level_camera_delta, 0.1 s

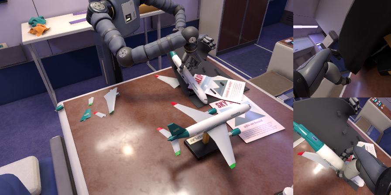R 161 603 975, -38 92 -8, 72 35 60, 35, tips 15 19 124, 24 70 126, 6 69 125, -10 41 66, -21 39 59. L 336 628 1220, 53 70 -47, -53 71 46, 74, tips 15 -2 124, 24 -91 126, 6 -91 125, -10 -40 66, -21 -39 59. Base. Camera 1444, -4 62 78, 100 7 0

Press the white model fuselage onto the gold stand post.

R500500500500500500482t504536489i497481495m500486495r500500497l501500497 L500500500500500500499t500500500i501501500m500500500r500500500l500500500 B500500500
